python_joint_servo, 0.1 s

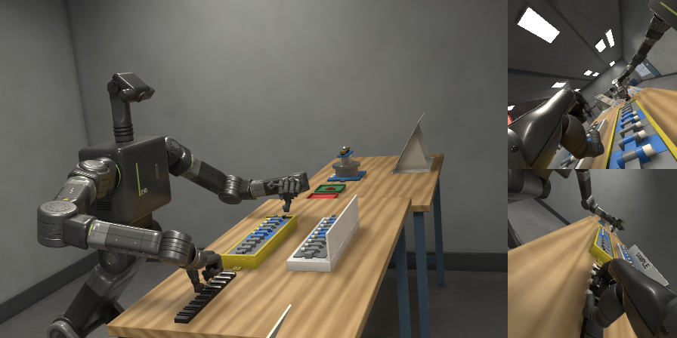R joints 71 71 -83 84 140 -72 -94, 415 -324 17, 0 28 -96, 0 96 28, 9, tips 18 30 106, 18 64 108, 6 44 74, -10 40 66, -22 39 60. L joints 35 42 -25 80 138 -73 -81, 477 174 102, 7 -81 -58, -6 57 -82, 22, tips 17 -22 107, 17 -73 108, 7 -44 74, -10 -40 66, -21 -39 59. Torso joints 294. Base. Camera 1112 -1604 580, -37 91 -18, 93 36 -11
right.servo_j([1.234, 1.235, -1.444, 1.462, 2.439, -1.248, -1.634])
right.gripper.move(0.009)
right.move_thumb(0.018, 0.030, 0.106)
right.move_index(0.018, 0.064, 0.108)
right.move_middle(0.006, 0.044, 0.074)
right.move_ring(-0.010, 0.040, 0.066)
right.move_little(-0.022, 0.039, 0.060)
left.servo_j([0.618, 0.739, -0.429, 1.403, 2.403, -1.280, -1.411])
left.gripper.move(0.022)
left.move_thumb(0.017, -0.022, 0.107)
left.move_index(0.017, -0.073, 0.108)
left.move_middle(0.007, -0.044, 0.074)
left.move_ring(-0.010, -0.040, 0.066)
left.move_little(-0.021, -0.039, 0.059)
torso.move(0.294)
base.move(0.000, 0.000, 0.000)

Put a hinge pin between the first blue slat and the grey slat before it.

right.servo_j([1.218, 1.225, -1.448, 1.454, 2.431, -1.236, -1.645])
right.move_thumb(0.017, 0.029, 0.107)
right.move_index(0.018, 0.063, 0.108)
right.move_middle(0.006, 0.044, 0.075)
right.move_little(-0.021, 0.039, 0.060)
left.servo_j([0.619, 0.739, -0.429, 1.400, 2.403, -1.281, -1.411])
left.move_middle(0.007, -0.043, 0.073)
left.move_ring(-0.010, -0.040, 0.065)
left.move_little(-0.021, -0.040, 0.059)
